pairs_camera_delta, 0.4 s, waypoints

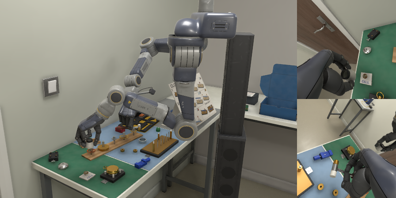R -83 145 1313, -2 95 30, -14 30 -94, 0, tips 17 39 105, 19 53 107, 6 45 62, -10 43 56, -22 41 51. L -239 178 1120, -2 95 30, 100 0 7, 26, tips 15 -26 124, 24 -67 125, 7 -66 125, -10 -43 56, -22 -42 50. Base. Camera 666, 2 -95 -30

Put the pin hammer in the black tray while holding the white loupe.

R: position x=+23 y=-18 z=+75 rotation rx=-0.1 ry=-17.2 rz=-5.5 grip=+1 thumb thumb_x=+4 thumb_y=+15 thumb_z=-9 index index_x=+3 index_y=-14 index_z=-10 middle middle_x=+0 middle_y=+0 middle_z=+0 ring ring_x=+0 ring_y=+0 ring_z=+0 little little_x=+1 little_y=+0 little_z=+1 | L: position x=+1 y=-1 z=+1 rotation rx=-0.1 ry=+0.0 rz=+0.0 grip=-15 thumb thumb_x=+1 thumb_y=-13 thumb_z=-3 index index_x=-1 index_y=+6 index_z=-2 middle middle_x=+0 middle_y=+8 middle_z=-3 ring ring_x=+0 ring_y=+0 ring_z=+0 little little_x=+1 little_y=+1 little_z=+0 | base forward=+0 left=+0 turn_left=+0.0
